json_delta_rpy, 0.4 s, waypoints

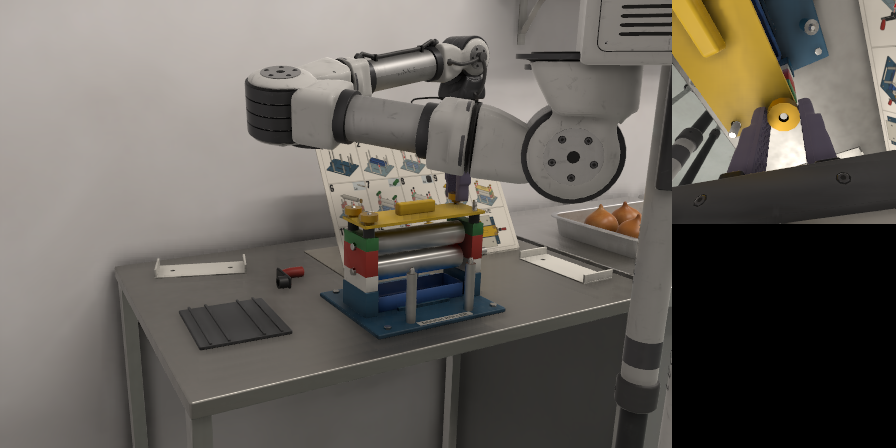R 403 -316 177, 0 0 -100, 57 -82 0, 27. Base. Camera 266 776 400, 30 -92 -25, -95 -31 0

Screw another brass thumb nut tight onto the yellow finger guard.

{"arm": {"position": {"x": 1.1, "y": 0.7, "z": -2.0}, "rotation": {"roll": 0.4, "pitch": 0.3, "yaw": -55.0}, "grip": 0.00}}
